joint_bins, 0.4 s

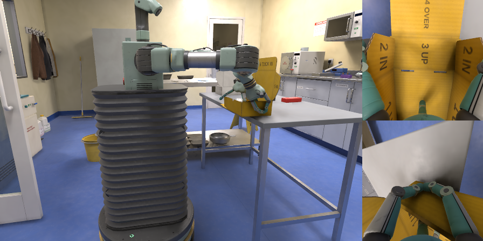R joints 91 28 -101 99 -150 87 91, 622 -119 836, 54 -3 -84, -67 59 -45, 8, tips 0 -5 145, 6 3 144, -20 12 144. L joints 97 13 -110 68 -119 106 49, 593 138 827, 0 27 -96, 87 47 13, 142, tips 0 109 127, 95 -55 129, -96 -56 128. Torso joints 262. Base. Camera 9 -1133 1071, 17 95 -25, 98 -17 -1

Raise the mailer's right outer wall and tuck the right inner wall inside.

128 128 128 128 128 128 128 19 128 124 133 132 131 135 121 132 134 128 128 128 128 128 128 128 255 128 128 128 128 128 128 128 128 128 128 128 128 128
